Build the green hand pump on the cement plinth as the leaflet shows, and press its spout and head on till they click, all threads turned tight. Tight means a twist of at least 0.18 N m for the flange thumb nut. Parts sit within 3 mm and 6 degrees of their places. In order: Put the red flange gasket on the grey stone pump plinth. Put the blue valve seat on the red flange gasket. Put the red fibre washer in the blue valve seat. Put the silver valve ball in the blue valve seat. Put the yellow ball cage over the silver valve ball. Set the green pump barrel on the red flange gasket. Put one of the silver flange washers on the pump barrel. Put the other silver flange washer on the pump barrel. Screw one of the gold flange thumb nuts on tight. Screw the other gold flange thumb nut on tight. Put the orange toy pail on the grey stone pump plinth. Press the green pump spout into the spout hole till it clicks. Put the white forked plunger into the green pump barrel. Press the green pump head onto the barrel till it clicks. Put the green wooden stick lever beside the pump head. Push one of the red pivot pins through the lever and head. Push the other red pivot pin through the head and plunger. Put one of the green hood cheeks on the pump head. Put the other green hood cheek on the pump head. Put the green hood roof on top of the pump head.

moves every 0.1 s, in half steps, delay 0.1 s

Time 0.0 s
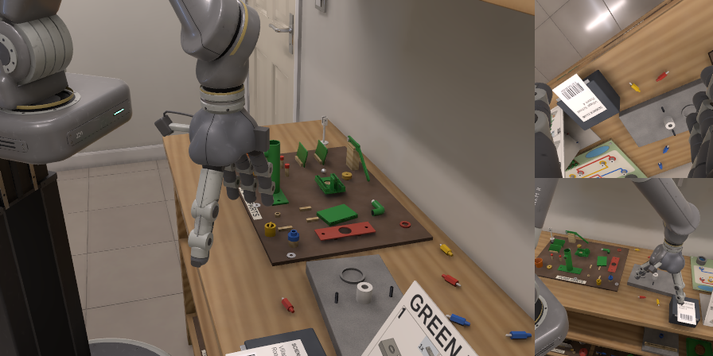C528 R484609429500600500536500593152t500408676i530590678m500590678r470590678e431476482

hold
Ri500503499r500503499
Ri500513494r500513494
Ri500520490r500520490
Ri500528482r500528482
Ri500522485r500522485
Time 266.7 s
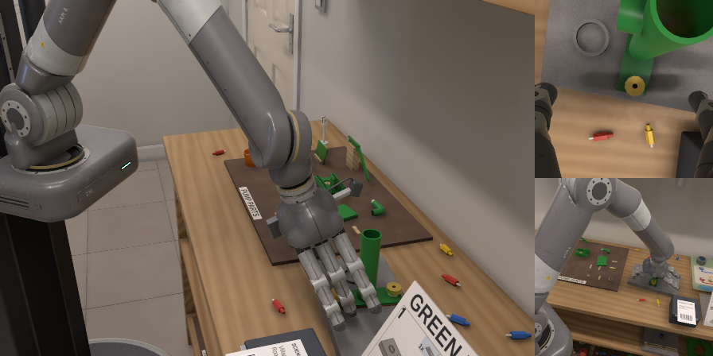C528 R524647449530595507526499404139t500417677i530625657m500580679r470625657e443512480

R473486582498502517500t500508499m500490499
R472490598496500519500t500507500m500489500
R474494608496500519500t500507500m500489500
R478498613496500517500t500507500m500488500
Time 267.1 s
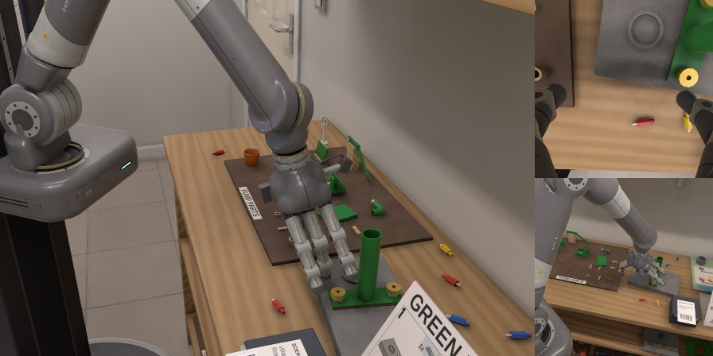C528 R518644469517598504525500403119t500425676i530625657m500568678r470625657e440508495

R480502613496500517500t500507500m500489500
R482502613496500519500t500507500m500489500
R482504613496500519500t500508500m500488500
R482506614496500519500t500508499m500488499
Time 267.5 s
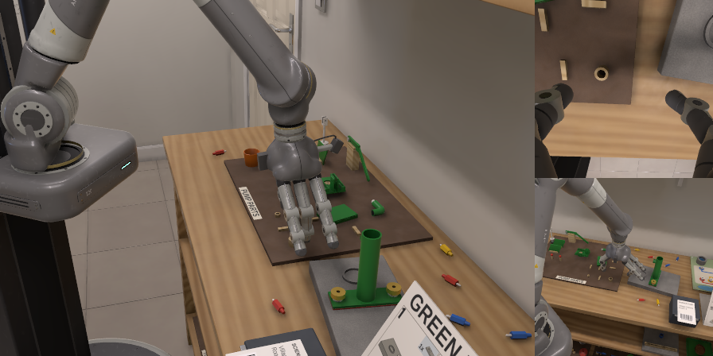C528 R513645493504600501525499403099t500433676i530625657m500555678r470625657e440508508

R482504613496500517500t500509499m500488494
R482504613498500517500t500509500m500488488
R482504613498500519500t500510500m500494493
R483504612498500517500t500510500m500496492
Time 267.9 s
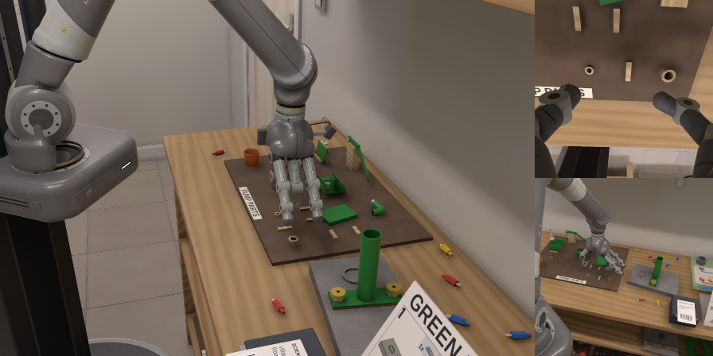C528 R508646518491600497524500403074t500442676i530625657m500539669r470625657e441510519

R482506613498500517500t500510499m500497494
R480504613497500515500t500511492
R481504611498500511500t500512487
R482504613499498506500t500510492i500499501m500498499
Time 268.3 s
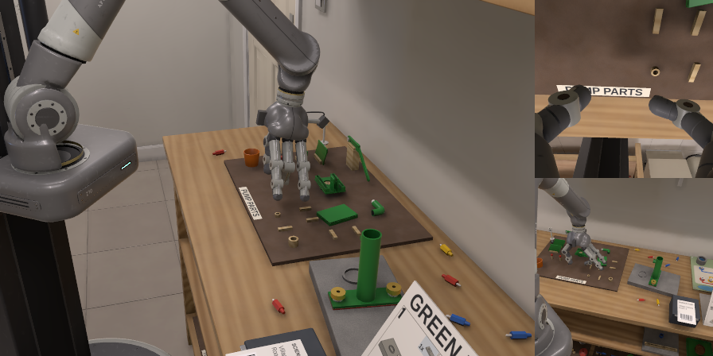C528 R503647543481598494524499403057t500456670i530625657m500536663r470625657e444514530

R480504613t500506502i500495504m500491498r500496503
R479504611t500499500i500500501m500501500r500499500
R479504609t500501495m500501500
R480504605t500504496i500499501m500495498r500499501
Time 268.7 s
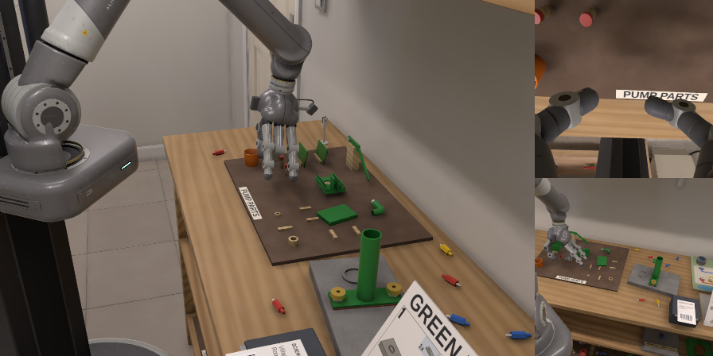C528 R498648568480598494525499403050t500461667i530623658m500534663r470623658e443518540

R482504598t500498498i500502499m500503501r500502499
R483504590t500500498i500501499m500501500e493520542
R486506575t500498497m500505501
R487508560
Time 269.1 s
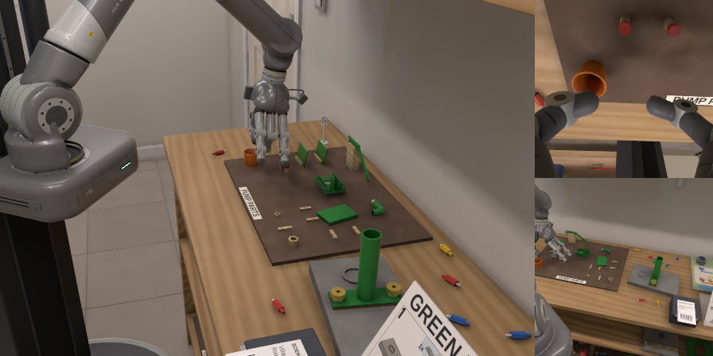C528 R494649587480598494525499403049t500462662i530624657m500535663r470625657e441522549

R489512543t500499499
R491514526
R497510513
hold
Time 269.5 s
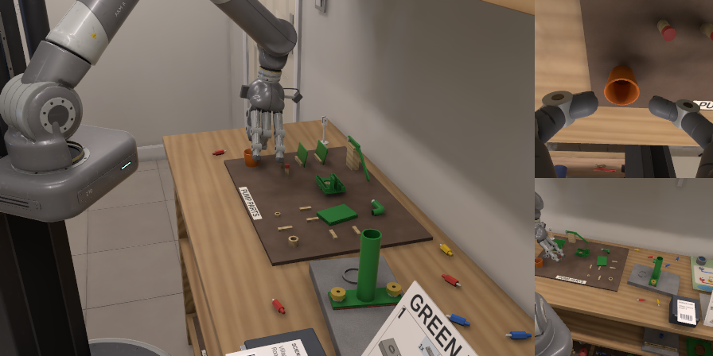C528 R493651594480598494525499403051t500461661i530624657m500536663r470625657e442525553

hold
hold
hold
R495516497
R490532494502502500500
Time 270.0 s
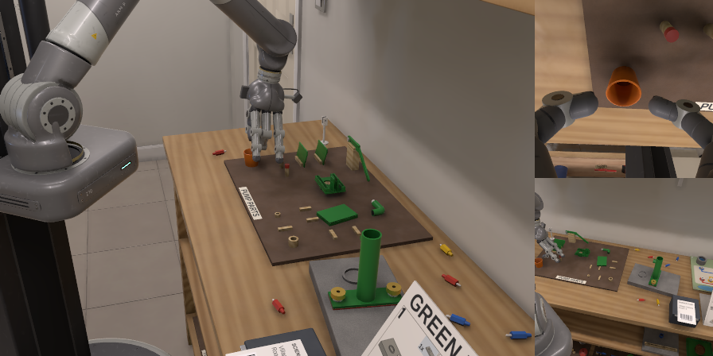C528 R493652594480598494525500403051t500461661i530624657m500536663r470625657e442525553

R489542494
R491540496
R494532499
R494522499t500505497m500496498
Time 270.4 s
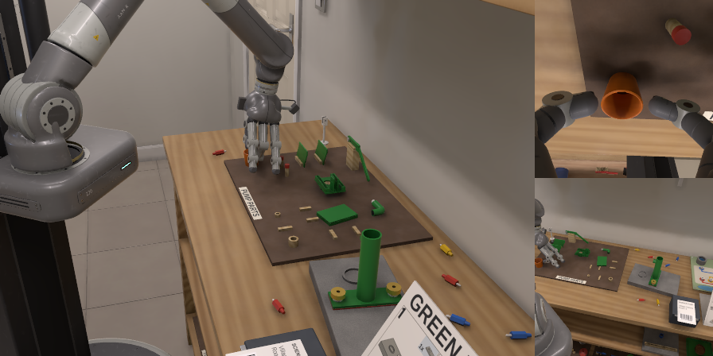C528 R491660593480598495524500403051t500461661i530624657m500536663r470625657e444528554

R496512499m500495498
Rt500505497
Rm500497499
Rm500494499
